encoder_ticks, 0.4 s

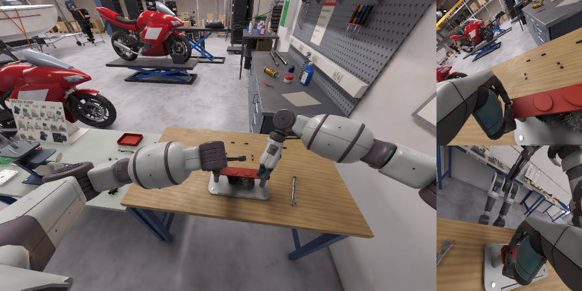R joints 84 45 -81 98 111 -91 -98, 565 -155 111, 1 1 -100, -86 51 0, 5, tips 24 39 133, 26 77 135, 8 54 93. L joints 66 39 -71 127 24 -104 91, 567 75 111, 0 -2 -100, -94 -33 1, 5, tips 24 -40 134, 27 -77 135, 9 -54 93. Torso joints 530. Base. Camera 158 10 669, 71 9 -70, 12 -99 0
3003,2557,1130,3158,3310,1017,928,5,24,39,133,26,77,135,8,54,93,2798,2492,1242,3499,2324,866,3087,5,24,-40,134,27,-77,135,9,-54,93,530,0,0,2048

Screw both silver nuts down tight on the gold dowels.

3010,2536,1122,3144,3302,971,887,5,24,40,133,26,77,135,8,54,92,2795,2461,1243,3485,2304,795,3134,5,24,-39,134,27,-77,135,9,-54,92,530,0,0,2048
